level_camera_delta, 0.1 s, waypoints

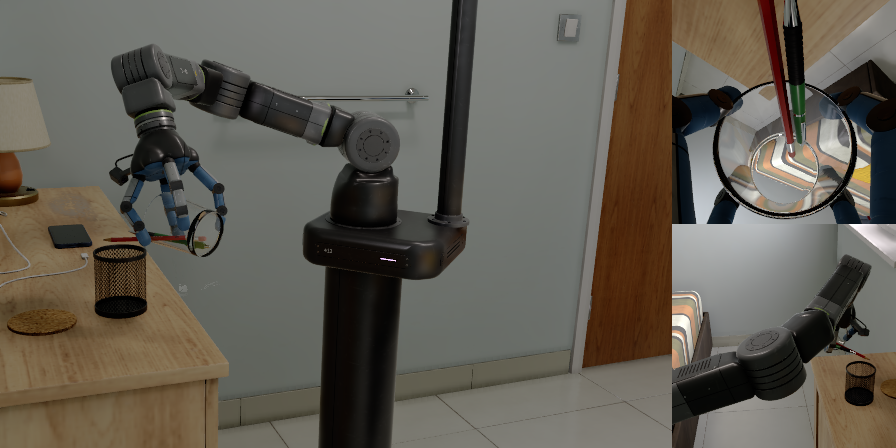R -216 333 1232, 30 87 -39, 93 -17 34, 92, tips 0 -54 147, 47 2 147, 2 54 147, -53 -2 147. Camera 488, 1 25 97, 100 -4 0

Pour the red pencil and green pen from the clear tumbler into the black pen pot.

R493491505485500478485t499506500i490493499m487478496r521514496
